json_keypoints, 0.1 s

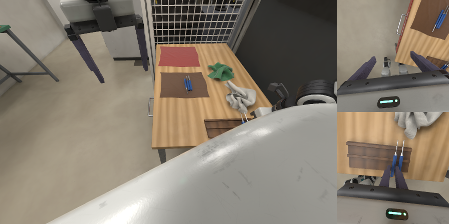R 182 -456 902, 12 -5 -99, -44 -90 -1, 17. L 474 -41 1147, 0 0 -100, 0 -100 0, 128. Base. Head -26 54. Camera 135 -32 1360, 52 -25 -81, -44 -90 0
{"right": {"points": [167.9, -449.6, 1020.9, 190.6, -439.5, 902.1, 174.2, -472.6, 901.9]}, "left": {"points": [473.6, -40.5, 1267.1, 473.6, -114.6, 1147.1, 473.4, 33.4, 1147.1]}, "base": [0.0, 0.0, 0.000], "head": [-0.450, 0.950]}

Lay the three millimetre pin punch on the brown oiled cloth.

{"right": {"points": [168.5, -449.8, 1019.1, 191.1, -439.8, 900.2, 174.7, -472.8, 900.0]}, "left": {"points": [473.5, -40.4, 1267.1, 473.5, -114.5, 1147.1, 473.2, 33.5, 1147.0]}}
